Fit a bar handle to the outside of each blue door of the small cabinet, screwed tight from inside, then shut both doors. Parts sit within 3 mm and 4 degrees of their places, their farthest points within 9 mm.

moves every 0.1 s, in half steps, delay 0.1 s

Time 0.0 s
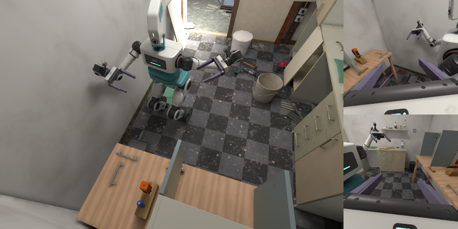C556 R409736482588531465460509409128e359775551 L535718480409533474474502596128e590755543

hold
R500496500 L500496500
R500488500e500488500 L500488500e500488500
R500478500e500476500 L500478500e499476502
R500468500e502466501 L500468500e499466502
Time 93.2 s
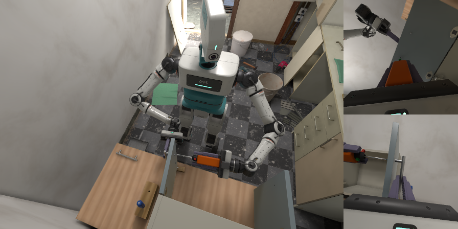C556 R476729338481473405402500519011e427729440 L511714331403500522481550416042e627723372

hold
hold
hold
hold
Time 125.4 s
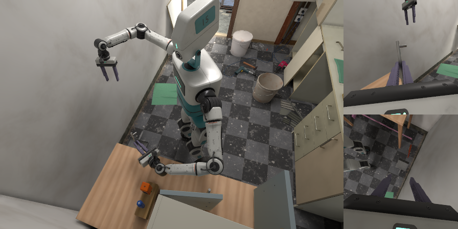C556 R378726486498599485400499507066e436670544 L424759377429508570570516570011e546733329

L517452478515456527500
L520448467512454517500
L524452458512462504500
L524458455512472494500
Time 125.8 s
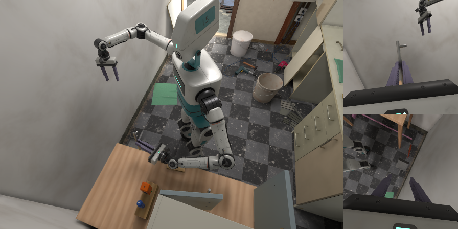C556 R378726486498599485400499507066e436670544 L428750373412489546544519588011e561740338

L518468466509484492500
L513478477506492492500
L508488486
L503494492503498500500
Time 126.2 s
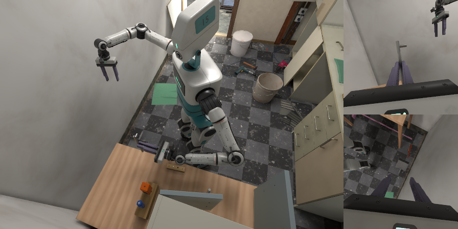C556 R378726486498599485400499507066e436670544 L432743365406492532531510594011e570736339

hold
L500498500
hold
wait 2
B500500504
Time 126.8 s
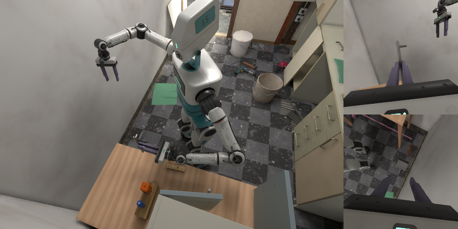C556 R378726486498599485400499507066e436670544 L433742364405492531530509595011e571736339

B501500511
B502500520
B502500527
R500500497 L501500498 B503500535
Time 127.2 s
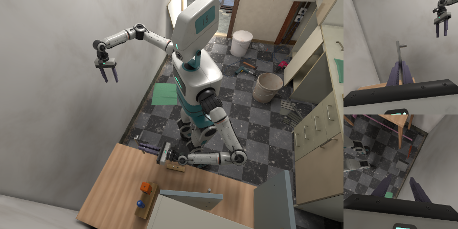C556 R376726481498599485400499504066e433670541 L435742361404492528527509596011e574736340

B504500542
B504500548
B504500554
L501498498500500500500 B505501560
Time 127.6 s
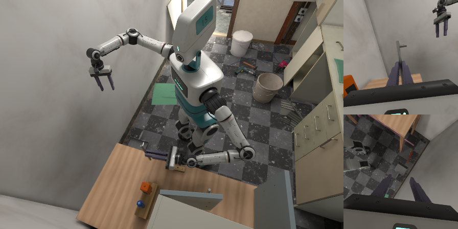C556 R372727457501599485401499489066e418670522 L449742347401492514513509599011e591735349

R501500498 B506501566
R500500497 L500500500 B506500570
B506500574
B506500577
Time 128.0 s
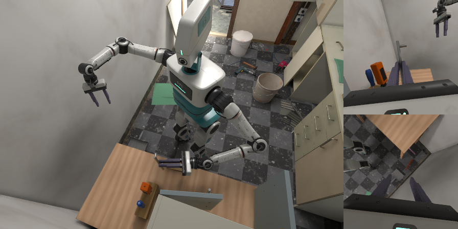C556 R373727427503599486404499471066e407670502 L468742332400493496495509599011e606735358

L501500498 B507501579
R501500498 L501500498 B507501580
B507500581
B507500581
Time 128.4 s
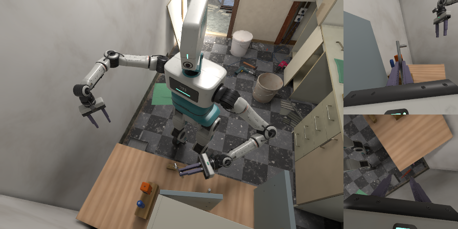C556 R383727383507599487416499446066e395670460 L500742318405493469469509594011e628735383

B507501581
B507501579
B506500576
B506500573
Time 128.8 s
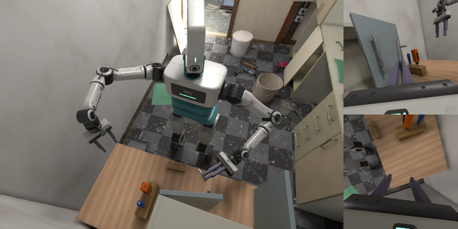C556 R403726348510599489431499427066e395670425 L532742313416493447446509584011e640735408

B506501570
B506501565
B505500560
B504500554
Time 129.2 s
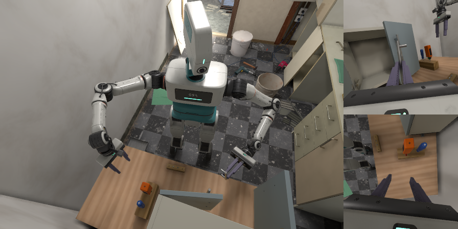C556 R423727324512599492446499416066e400670403 L557742315427493432432509572011e644735425

L497498500 B504500548
R499500502 B503500541
R497500500 B503500534
L497498500 B502500527
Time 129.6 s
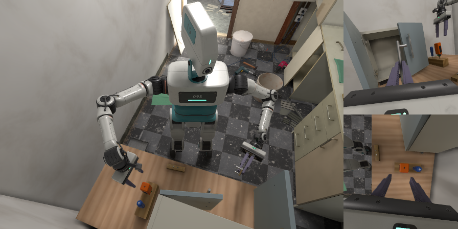C556 R442727309513599493460499408066e407670383 L576742320438493422421509561011e646735441

B502500519
B501500511
R499500502
hold
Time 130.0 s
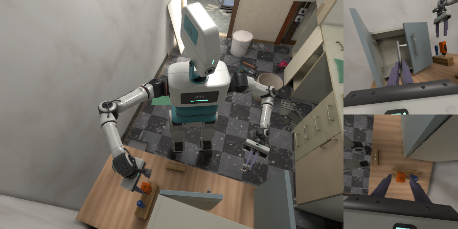C556 R451726303513599494466499406066e411670375 L583742322444493418418509556011e646735448

hold
L498500499
R500500500
hold
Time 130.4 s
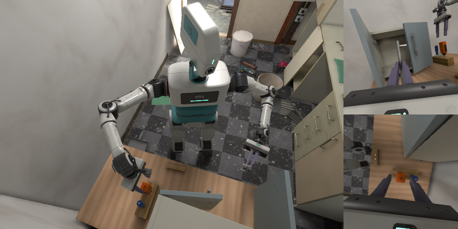C556 R450726304514599494465499406066e411670376 L583742322443493418418509556011e646736448

hold
R495508496499500504500
R489518494498500509500
R489528501503498515500
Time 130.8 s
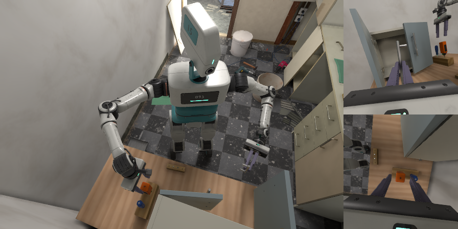C556 R449728303511599493465498406066e411670376 L583742322443493418418509556011e646736448

R490534510508496516500
R491530508509498512500
R494522505507500508500
R495514504
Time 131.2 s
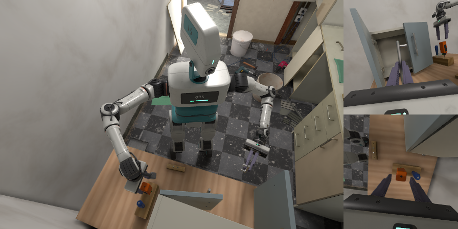C556 R447734304502600499467499406066e413671373 L583742322443493418418509556011e646735448

R497508500502500501500
R499502502502500501500
R500500500
hold
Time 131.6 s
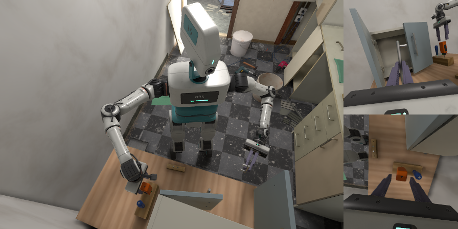C556 R447736305500600500467500406066e414671372 L583742322443493418418509556011e646735448

hold
R504518498500498500500
R508540493500496500500
R505562494
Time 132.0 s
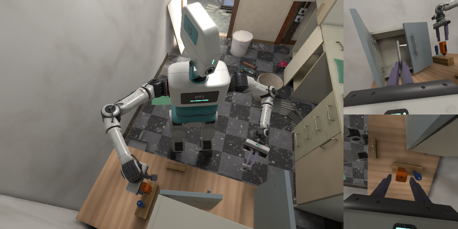C556 R448740304500600500469500405066e415673371 L583742322443493418418509556011e646735448

R500576497
R499584502
R500584500
R500578500e502524494
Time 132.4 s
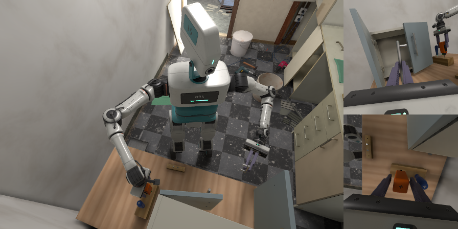C556 R448755304500600500469500405066e414679370 L583742322443493418418509556011e646735448

R500566500
R500548500
R500532500
R500520500
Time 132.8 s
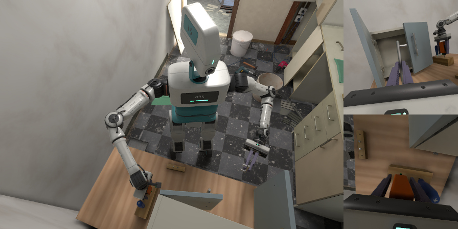C556 R448769304500600500469500405066e415684369 L583742322443493418418509556011e646735448

R500510500
R500504500
hold
hold
R500500500500500500460
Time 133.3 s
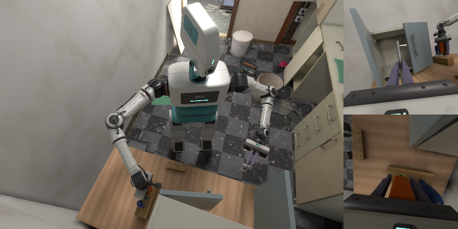C556 R448771304500600500469500405066e415685369 L583742322443493418418509556011e646735448

R500500500500500500460
R500500500500500500460
R500500500500500500460
R498500499500500500490
R498500499500500500490
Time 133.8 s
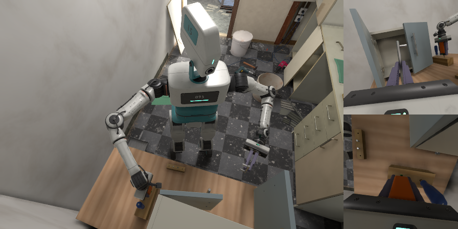C556 R448771304500600500469500405042e415685369 L583742322443493418418509556011e646735448

R498500499500500500490
hold
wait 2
R500496500
R500482500
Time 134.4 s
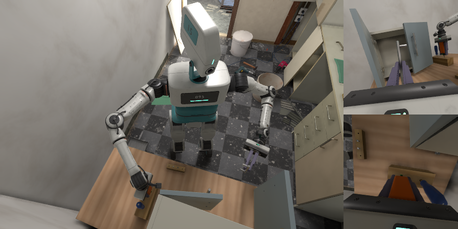C556 R448771304500600501469501405042e415685369 L583742322443493418418509556011e646736448

R500462500
R500444500
R500432500
R500432500
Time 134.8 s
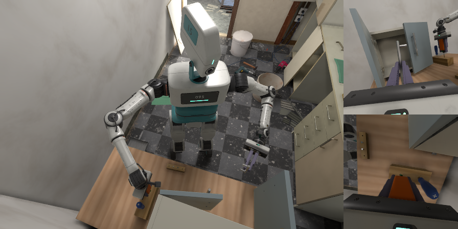C556 R448760304500600500469500405042e414681370 L583742322443493418418509556011e646735448

R500438500
R500452500
R500468500
R500480500
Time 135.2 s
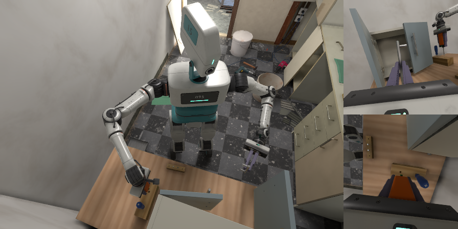C556 R448750304500600500469500405042e414678370 L583742322443493418418509556011e646735448

R503488500
R502492501
R500496500
hold
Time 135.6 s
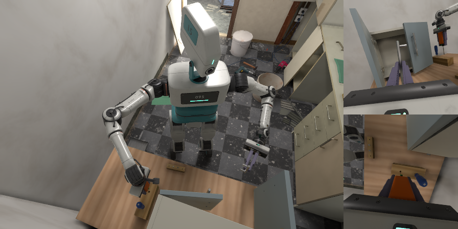C556 R448748304500600501469501405042e414677370 L583742322443493418418509556011e646735448

hold
R507496513500492500500
R518494529506484499500
R529490545510472497500
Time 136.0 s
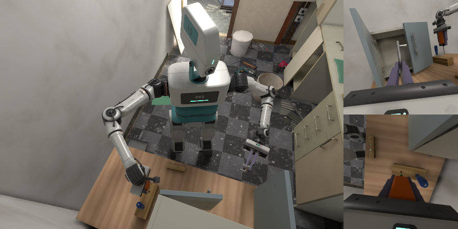C556 R449748307500600502474502403042e414677371 L583742322443493418418509556011e646735448

R540492556510462497500e496490505
R550496569508452499500e495490506
R560502576507444498500e496496505
R567514574502440497500e494504505
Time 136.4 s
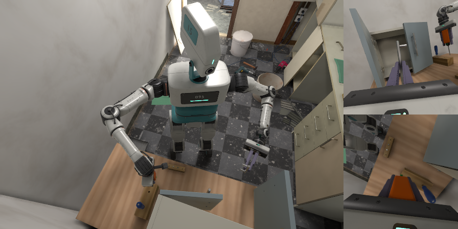C556 R460748321499600508510508401042e412675373 L583742322443493418418509556011e646736448

R570526569496440495500e496506502
R569532568492446494500
R564532564490454493500
R553522556494464495500
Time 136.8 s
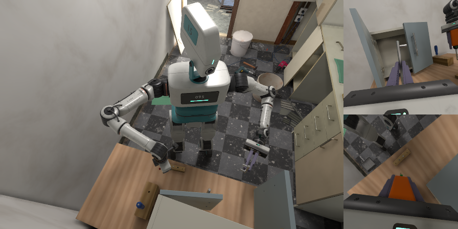C556 R473753334500600503546503411042e412676373 L583742322443493418418509556011e646735448

R542512547497472498500
R530506533501480498500
R518504519501486498500
R510502510500492500500
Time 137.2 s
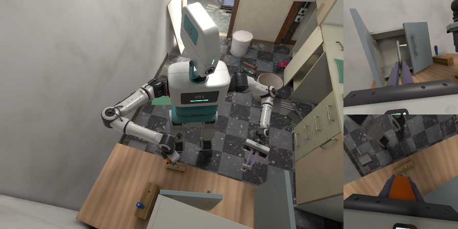C556 R482756343501600501563500422042e413678372 L583742322443493418418509556011e646735448

R506500505500496500500
R503498502
hold
hold
R502510501
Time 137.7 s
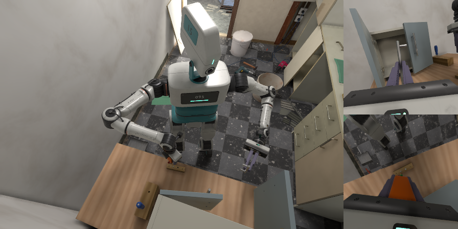C556 R483757344501600501565500424042e413678371 L583742322443493418418509556011e646735448

R503524502
R503526502
R502522501498498499500
R500518500
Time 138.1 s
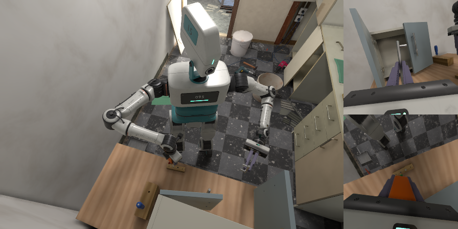C556 R483761344501600501565500424042e414680370 L583742322443493418418509556011e646735448

R498514499
R500510500
R500508500e504494498
R499508502e504496498
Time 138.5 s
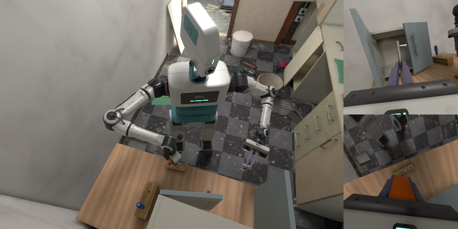C556 R484764344502600500566499425042e414680370 L583742322443493418418509556011e646736448

hold
hold
R499502502
R499492502
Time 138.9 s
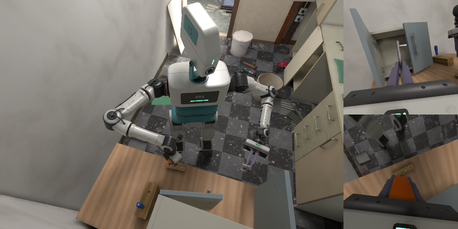C556 R484765344502600500566499425042e414681370 L583742322443493418418509556011e646736448

R499478502
R500466500
R500462500
R500466500
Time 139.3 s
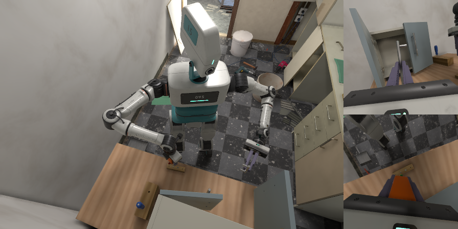C556 R483760344502600501566499424042e413678371 L583742322443493418418509556011e646736448

R500472500
R500484500
hold
hold
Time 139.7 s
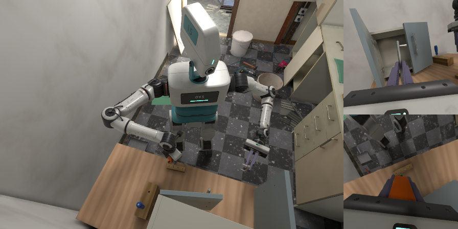C556 R483755344502600501566499424042e413677371 L583742322443493418418509556011e646736448

hold
R512498494496502495500 L507496498500502503500
R528496486491502488500 L515492494501504506500
R546494480486502479500 L523488490498504509500
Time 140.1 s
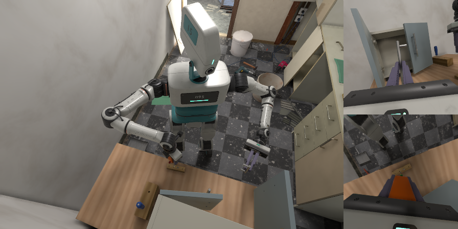C556 R485755343505600499565496424042e413677371 L584741322443492418418508557011e646735448

R562492472482502471500 L531486489497504510500
R575486464480500464500e491516505 L544484486496500512500
R583478458475500461500e491518505 L552482482493496512500
R588470454472498458500e491518505 L557482481490490510500
